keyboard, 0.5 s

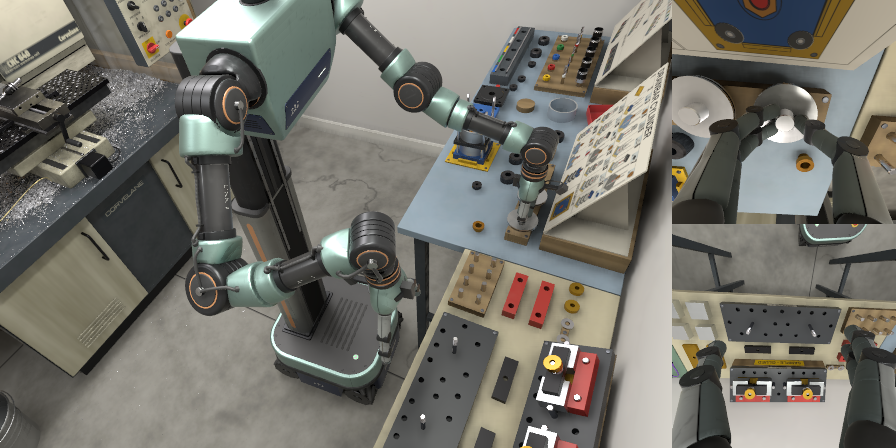R 2 769 433, 12 99 -2, 39 -2 92, 126, tips 0 -75 146, 12 74 147, -12 74 147. L 363 968 836, 0 100 0, -46 0 -89, 15, tips 0 20 146, 12 -12 147, -12 -14 147. Base. Camera 1866, -11 74 66, 99 15 0

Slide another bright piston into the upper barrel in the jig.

L> r19 w1 x15 thumb 0 -9 -3 index 0 7 -3 middle 0 8 -3
